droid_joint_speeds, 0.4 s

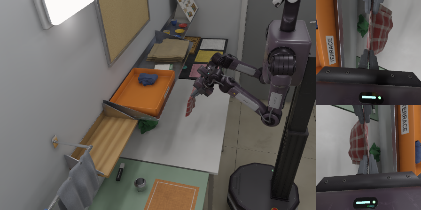R joints 3 -6 -19 116 -29 -75 -49, 514 25 364, 58 40 -71, 77 0 63, 4. L joints -3 1 -13 126 3 -83 -83, 513 128 363, 63 -14 -76, -77 0 -64, 3. Torso joints 944. Base. Camera 258 1483 1324, 27 -76 -59, -96 -28 -8

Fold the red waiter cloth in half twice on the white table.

[-0.10, -0.10, 0.28, -0.33, -0.25, 0.11, 0.03, 0.99, -0.02, -0.05, -0.04, -0.41, -0.01, 0.08, 0.07, 1.00, 0.002, 0.000, 0.000, 0.000]
